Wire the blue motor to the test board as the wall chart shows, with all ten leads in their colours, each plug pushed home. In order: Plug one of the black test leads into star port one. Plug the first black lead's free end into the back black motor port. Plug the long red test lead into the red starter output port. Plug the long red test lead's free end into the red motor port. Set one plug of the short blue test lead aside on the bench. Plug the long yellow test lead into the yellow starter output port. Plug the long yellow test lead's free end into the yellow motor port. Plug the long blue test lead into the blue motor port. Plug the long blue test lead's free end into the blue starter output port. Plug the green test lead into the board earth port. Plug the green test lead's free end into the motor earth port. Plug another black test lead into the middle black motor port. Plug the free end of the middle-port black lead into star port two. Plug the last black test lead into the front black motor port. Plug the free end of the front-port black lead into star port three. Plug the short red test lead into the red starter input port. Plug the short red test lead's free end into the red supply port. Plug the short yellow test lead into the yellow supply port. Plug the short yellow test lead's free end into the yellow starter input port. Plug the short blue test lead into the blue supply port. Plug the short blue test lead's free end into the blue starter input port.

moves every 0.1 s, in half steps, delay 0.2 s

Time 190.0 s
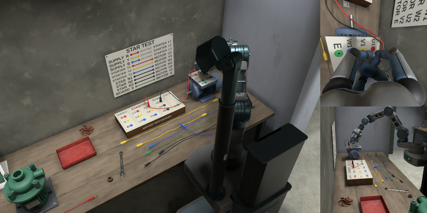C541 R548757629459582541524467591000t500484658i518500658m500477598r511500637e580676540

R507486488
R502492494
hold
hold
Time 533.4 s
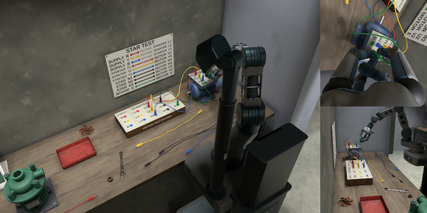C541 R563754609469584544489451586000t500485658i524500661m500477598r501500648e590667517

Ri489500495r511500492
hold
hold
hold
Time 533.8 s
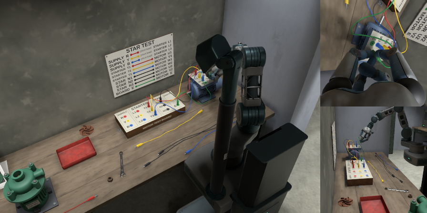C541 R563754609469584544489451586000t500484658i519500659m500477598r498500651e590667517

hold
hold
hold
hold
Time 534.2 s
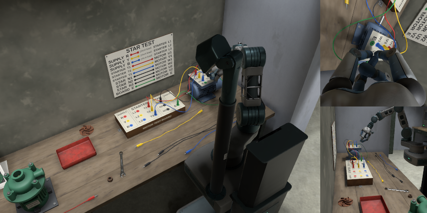C541 R563754609469584544489451586000t500484658i515500657m500477598r504500646e590667517

hold
hold
hold
hold
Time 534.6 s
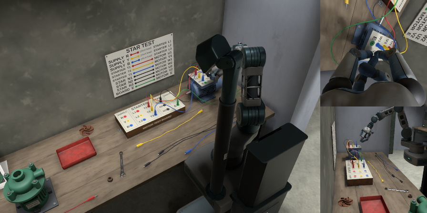C541 R563754609469584544489451586000t500484658i515500657m500477598r504500646e590667517

hold
Rt500516494i507500499r485500509
Rt500525484r490500504
Rt500526482i507500499r490500504
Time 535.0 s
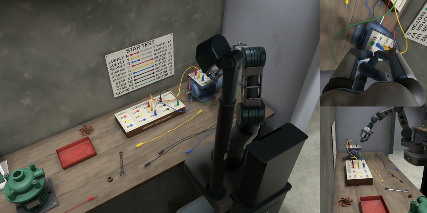C541 R563754609469584544489451586000t500485658i516500657m500477598r504500646e590667517

Rt500526482i509500501r489500505
Rt500525481i509500501r487500507
Rt500525481
Rr486500508
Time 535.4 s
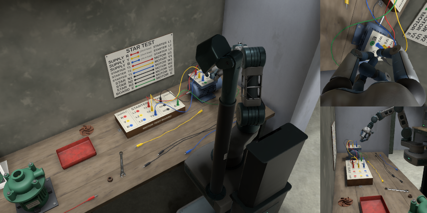C541 R563754609469584544489451586000t500489656i525500657m500477598r503500644e590667517

Rr485500509
Rt500525481
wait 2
R502490486496504499500r486500509
R504480470488510498500
R502468454483518499500t500525481
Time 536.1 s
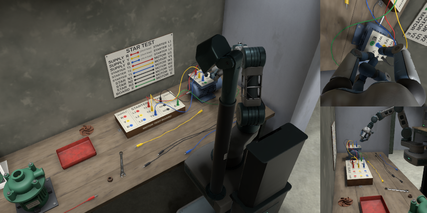C541 R563754609469584544489451586000t500490655i530500657m500477598r503500642e590667517

R491464448477522499500
R469466453474524497500
R445472462473526495500
R429476469473528495500
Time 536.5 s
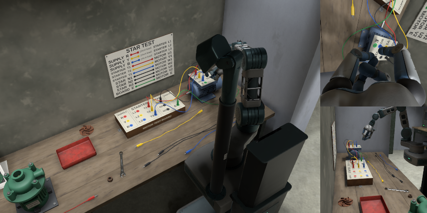C541 R563748600474589538499461592000t500491654i530500657m500477598r503500641e589664510

R422478474475528495500r486500510
R421480479477526494500
R419484485476526491500
R420492496476528491500r486500510
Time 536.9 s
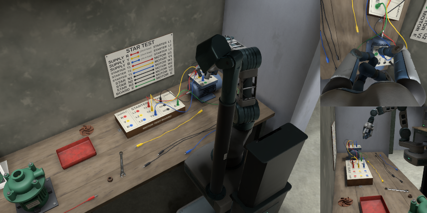C541 R550743593483595525517478596000t500491654i530500657m500477598r503500641e581663510

R421498507479528491500
R422506518481528489500t500524481
R424510525481526489500r486500510e426532573
R441512524486520491500
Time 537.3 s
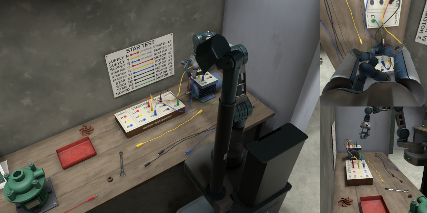C541 R533741591492599511535492593000t500491654i530500657m500477598r503500641e568665519

R462508518491514495500t500524481r486500510
R481502507497508497500r486500510
R495502503t500524481r486500510
Rr486500510
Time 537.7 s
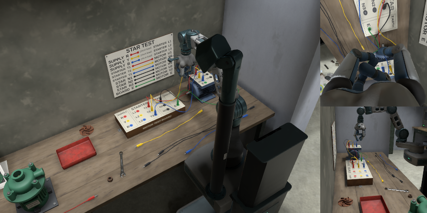C541 R521743595500600500549500587000t500491654i530500657m500477598r504500640e555671532

Rt500524481r486500510
Rr486500510
Rt500524481r486500510
Rt500524480
Rr486500510
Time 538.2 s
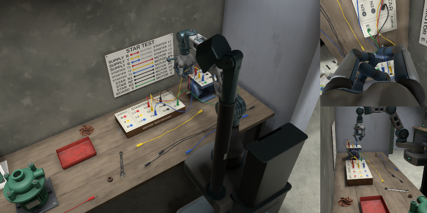C541 R520743596500600500550500586000t500492653i530500657m500477598r503500638e554671532

Rt500506495i496500500r504500501
Rt500485502r487500510
Rt500485503
Rt500483503r486500510
Rt500481503r485500508
Rt500484502r485500508
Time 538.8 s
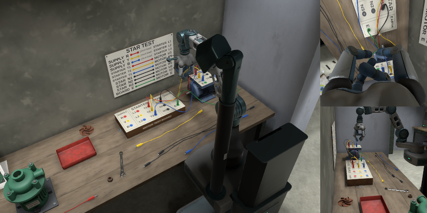C541 R520743596500600500550500586000t500479655i527500657m500477598r494500646e554671532

Rr487500506
Rr491500505
Rr494500504
hold
